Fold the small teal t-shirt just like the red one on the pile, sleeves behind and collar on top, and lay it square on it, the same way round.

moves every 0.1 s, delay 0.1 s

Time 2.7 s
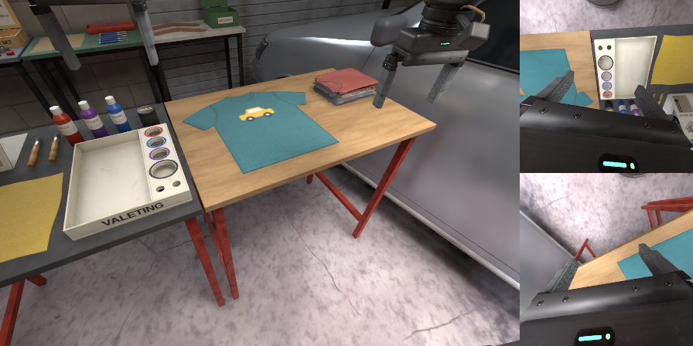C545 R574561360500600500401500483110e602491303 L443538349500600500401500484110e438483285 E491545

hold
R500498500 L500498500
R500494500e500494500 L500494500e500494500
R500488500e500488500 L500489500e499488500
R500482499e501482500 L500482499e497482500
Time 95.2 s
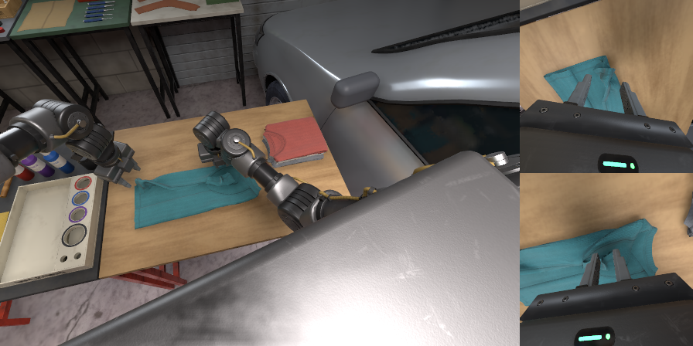C560 R468676358498600510598500522024e525632301 L397672343499600506519495598053e390578286 E475560

R497512504493500499500 L501511506496485499500
R498509503495500499500 L501509504497489499500
R499505501 L501504502498494500500
L500501501
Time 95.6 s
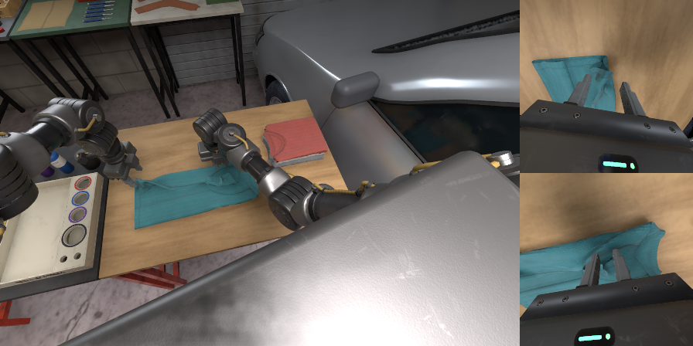C560 R467681360500600501598500522024e521630304 L397676346500600500500500600053e400581291 E475560

R500500500500500500500 L500499500500499500500
L500500500
hold
L500502500
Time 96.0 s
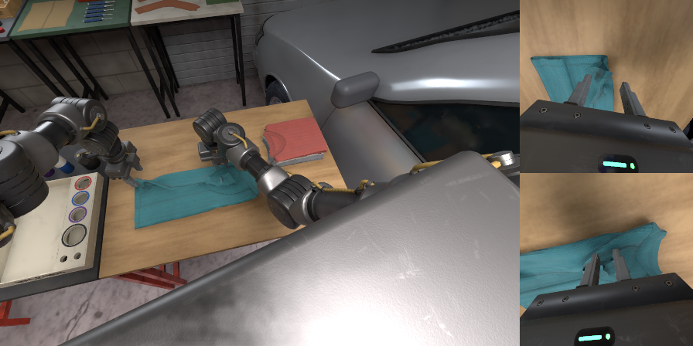C560 R467681360500600500598500522024e521629304 L397676346500600500499500600053e401581291 E475560

R500502500 L500504500
R500505499 L500507500
R500507499 L499511499
R499508499 L499513499
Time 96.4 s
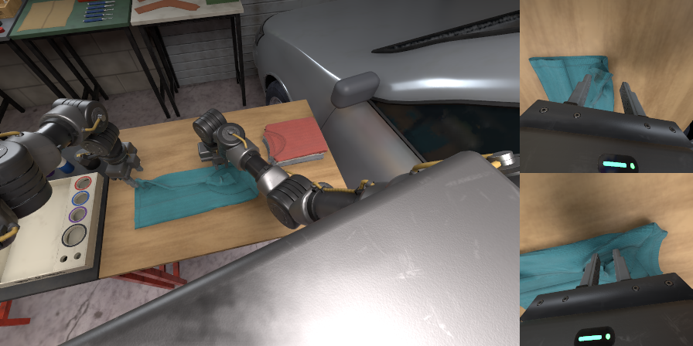C560 R467682360500600500598500522024e521630304 L397678346500600500499500600053e403582292 E475560

R499509499 L499515499
R499508499 L499512500501501500500
R500506499 L499510500
R500504499 L499506500
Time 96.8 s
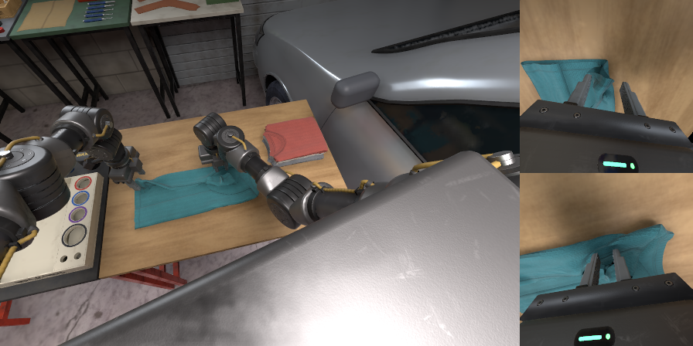C560 R466685359500600500598500522024e521629304 L397683345500600500499500600053e407585292 E475560

hold
hold
hold
L500499500500500500488
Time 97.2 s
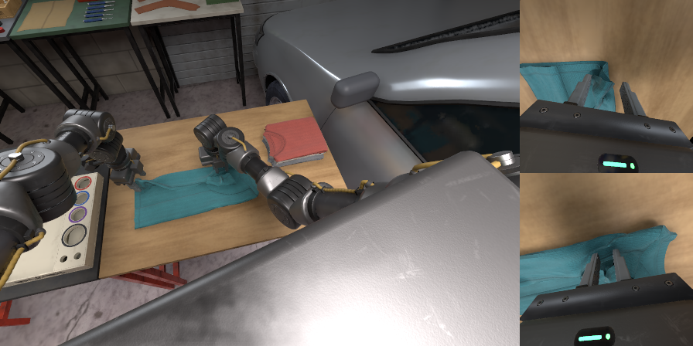C560 R466686359500600500598500522024e521630304 L397685345500600500500500600053e409586293 E475560

hold
hold
hold
L500500500500500500488
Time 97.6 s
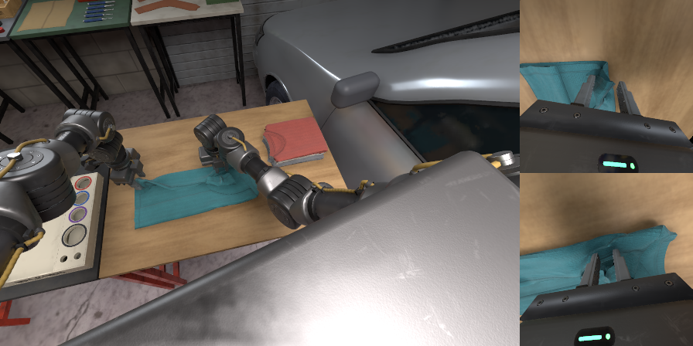C560 R466686359500600500598500522024e521630304 L397684345500600500500500600041e409586293 E475560

hold
hold
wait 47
L501500500500500500490
L501500500500500500490
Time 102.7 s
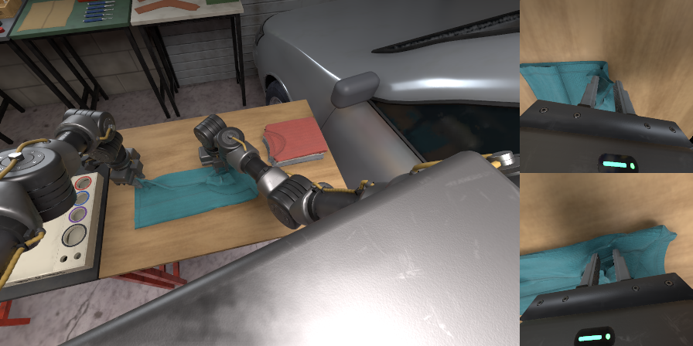C560 R466686359500600500598500522024e521630304 L396684345500600500500500600029e409586293 E475560

L500500500500500500490
hold
hold
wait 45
L501500499500500500492
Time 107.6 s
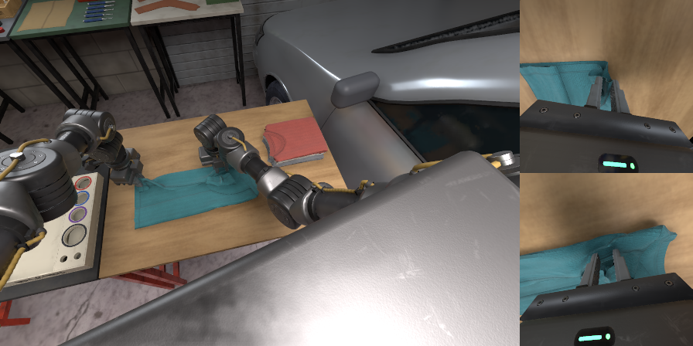C560 R466686359500600500598500522024e521630304 L396685346500600500500500600016e409586293 E475560

L501500499500500500492
L500500500500499500493
hold
L500500500500500500500
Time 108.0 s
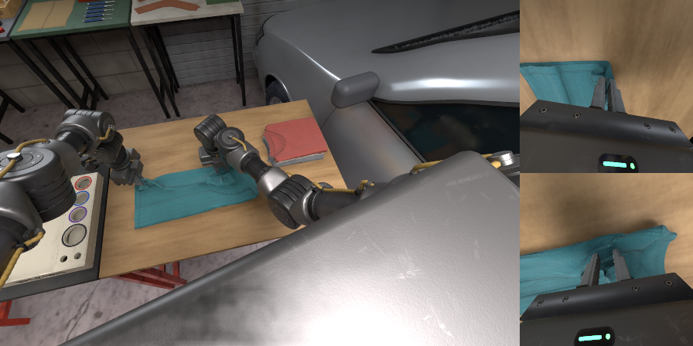C560 R466686359500600500598500522024e521630304 L397685346500600500499500600006e409586293 E475560

L500500500500500500495
hold
hold
hold
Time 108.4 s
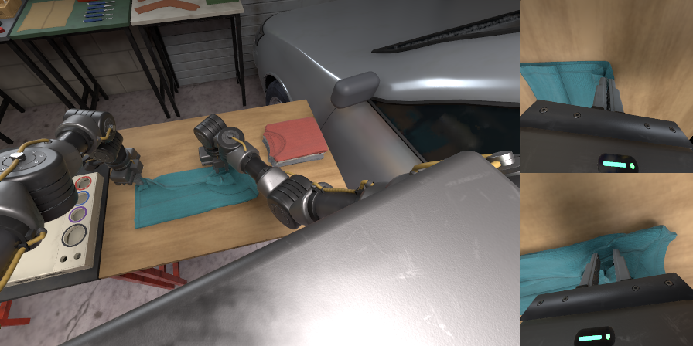C560 R466686359500600500598500522024e521630304 L396685346500600500499500600003e409587293 E475560

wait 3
R500500498 L500497500
R501500495 L500495501
R502500492 L498492503
R503500489 L498491503
R503500488499501500500 L498490504500501500500
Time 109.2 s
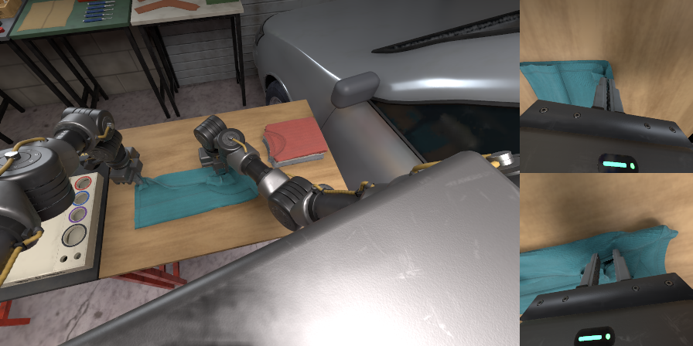C560 R467686357500600500598500522024e522630303 L396683346500600500499500600003e409586293 E475560

R503500488 L498491503
R502500488 L498493503
R503501488 L498493503500499500500
R502500489 L499494503500498500500e505497503
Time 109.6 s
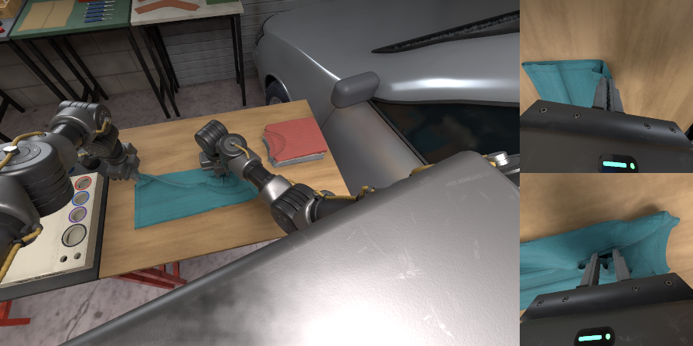C560 R468686352500600500598500521024e524633298 L395680348500600500500500600003e410583294 E475560

R503500489 L498494503500497500500e504496503
R503499488 L498495503500497500500e504497503
R503499488 L498495503500497500500e505498503
R503500488 L498496502500497500500e505499502
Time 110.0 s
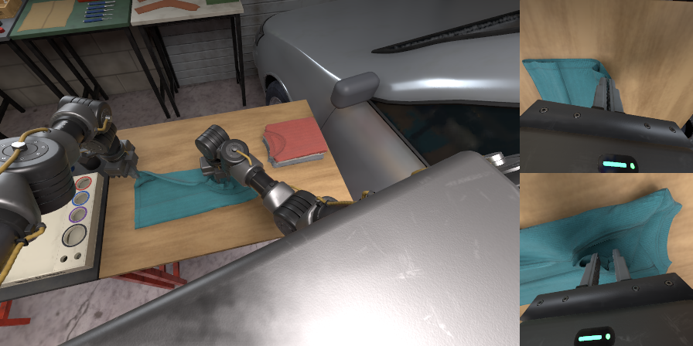C560 R469686348500600500598500521024e526636294 L395677349500600500496500600003e412582295 E475560

R503499489 L498495503500497500500e506499502
R504500489 L498496502500497500500
R504500488 L499497502500497500500
R503500489 L499498501500497500500
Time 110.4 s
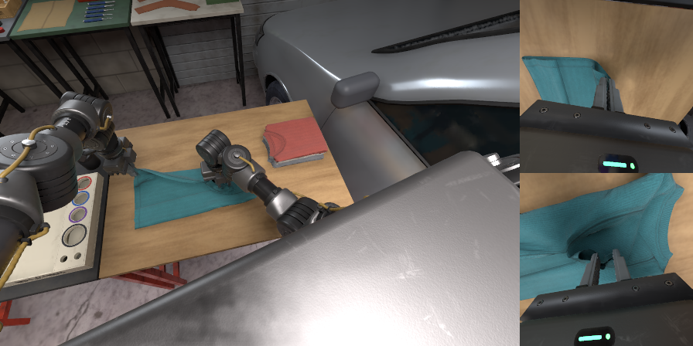C560 R470686343500600500598500521024e528637291 L394676350500600500492500600003e413582296 E475560

R503500488
R503500489 L500500500500499500500
R503500489
R503500488
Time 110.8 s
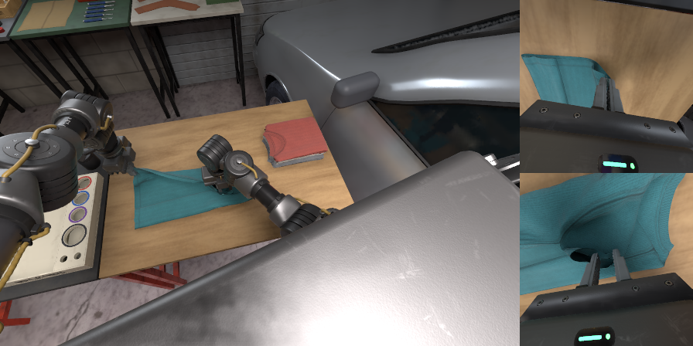C560 R471686339500600500598500521024e529638288 L394675350500600500490500599003e414582296 E475560

R503500488
R503500488
R504501489
R503501489
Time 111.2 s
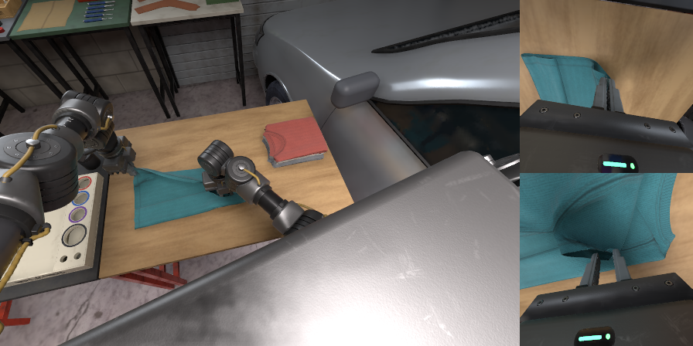C560 R472686335500600500598500521024e531640285 L394675350500600500490500599003e414582296 E475560

R503500489
R503500488
R503500488
R502501490e508503495
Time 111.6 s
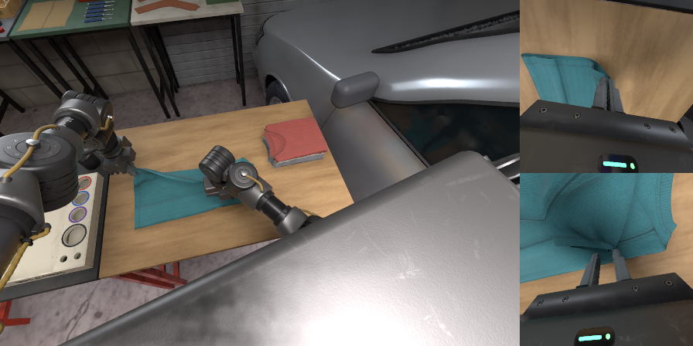C560 R474686330500600500598500521024e533641282 L394675350500600500490500599003e414582296 E475560

R502501493
hold
hold
hold
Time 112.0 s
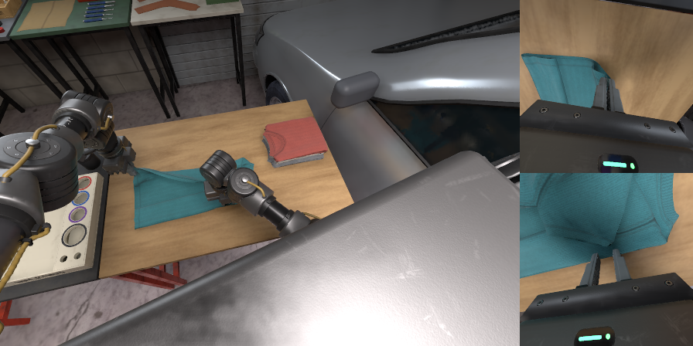C560 R474687327500600500598500521024e535642281 L394675350500600500490500599003e414582296 E475560

R500498499501500501500 L503508494501498500500e484502494
R500497498502499501500 L503507494502498500500e468500487
R500496498503499501500 L499501496505497501500e451504478
R500493498505500501500 L496494499509497502500e442508469
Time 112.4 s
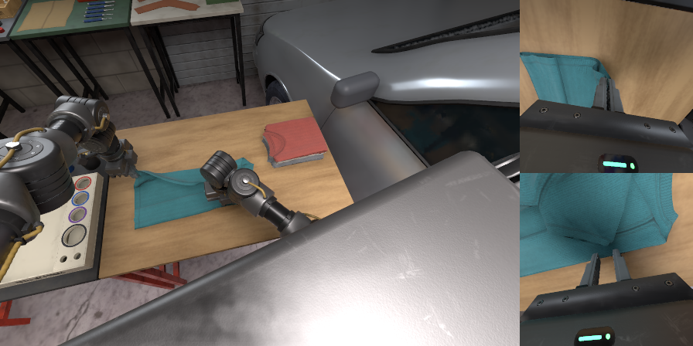C560 R474686327499600501598501521024e536642280 L394678348500600501488499599003e408582294 E475560

R501491498506500501500 L495496497512495502500e442513462
R502490498507500501500 L498500495513495502500e452515461
R503489499507500502500 L500503493513495502500
R504488501507500502500 L501504492513496502500
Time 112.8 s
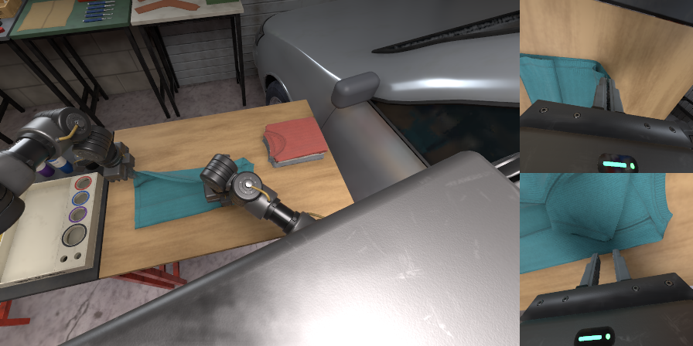C560 R475683327498600508598500522024e541643281 L393676348497599515483485597003e388586281 E475560

R505487502507500502500 L500505492513497502500
R505487503508500502500 L500505492514499502500
R506486504508500502500 L500505491514500503500
R507485507508500502500 L501506490514500503500
